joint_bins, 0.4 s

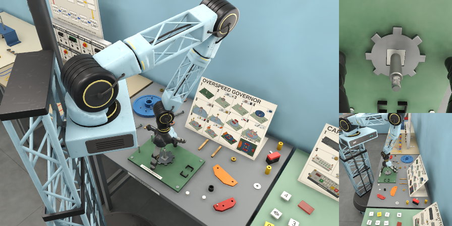R joints -21 75 12 133 25 -30 -37, 323 195 42, 1 0 -100, 77 64 1, 152, tips 0 -89 178, 30 124 158, 0 89 179, -30 124 158. Torso joints 812. Base. Camera 132 -741 1151, 17 73 -66, 97 -22 0

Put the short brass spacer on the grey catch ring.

128 122 133 133 136 127 129 242 128 135 128 128 128 128 128 121 128 128 128 128 128 128 128 128
